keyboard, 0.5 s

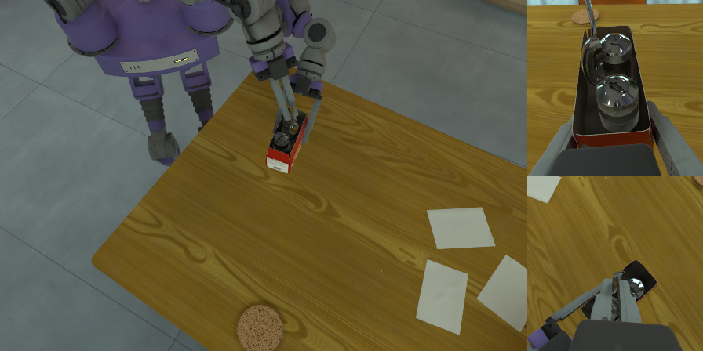R 43 617 487, 31 89 -34, -91 17 -38, 6. L 51 748 522, -29 60 -75, -93 0 36, 65. Camera 1608, -2 88 48, 100 2 0

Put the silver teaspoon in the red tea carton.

R> d11 f55 w9 i2 q1 j1 z12 L> x6
